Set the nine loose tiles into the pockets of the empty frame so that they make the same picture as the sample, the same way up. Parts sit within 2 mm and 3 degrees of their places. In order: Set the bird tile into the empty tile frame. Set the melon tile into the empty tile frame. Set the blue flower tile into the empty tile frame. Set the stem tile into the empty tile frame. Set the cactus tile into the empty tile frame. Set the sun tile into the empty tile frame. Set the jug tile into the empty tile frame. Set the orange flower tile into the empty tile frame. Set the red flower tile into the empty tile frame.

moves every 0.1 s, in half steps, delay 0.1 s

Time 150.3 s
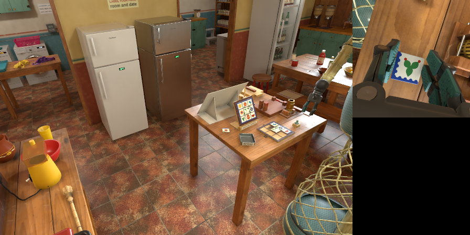C533 R758735620468592477440500580051e838582661

R488486491500480500500
R491490491500482500500
R491490491500482500500
R489490492500482500500e357446470
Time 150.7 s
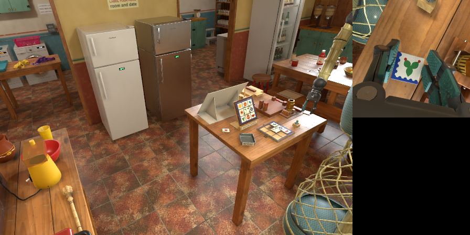C533 R756732619472592473430500571051e807566658

R488490491501482497500e382460470
R490490490499482498500e398468470
R488486486500474500500e390468459
R480480481500462500500e378462447
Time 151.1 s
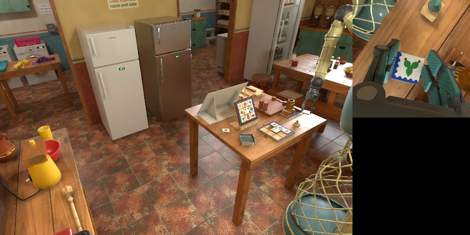C533 R754730617477592469419500559051e784559651

R474474478500456500500e381462438
R468468476500448500500e388462432
R466466473498440501500
R466464473498434501500
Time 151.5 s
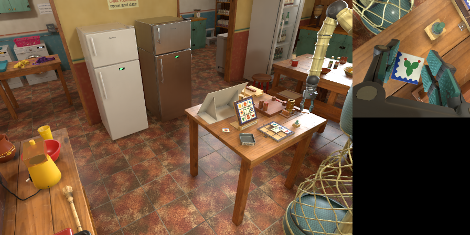C533 R747723612490592462403499524051e759550636

R465466474500434500500
R464466472500436500500
R466468471498436501500
R464472472498436501500
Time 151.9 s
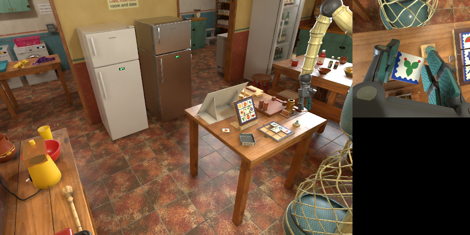C533 R740716606509592461403499476051e737544615

R461478471498436501500
R458484471498436501500
R457488469500436500500e462492436
R456492467500436500500e480494461
